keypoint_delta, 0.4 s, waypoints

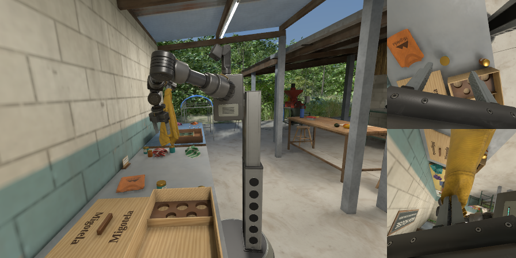R -198 -25 1429, -7 58 -81, 85 47 26, 4. L -194 213 1058, 9 97 23, 88 3 -47, 75. Base. Camera 602, -1 19 98, 100 5 0

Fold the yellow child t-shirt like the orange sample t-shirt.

R500500504507498498493501501 L494522499509493530504492519 B500500500
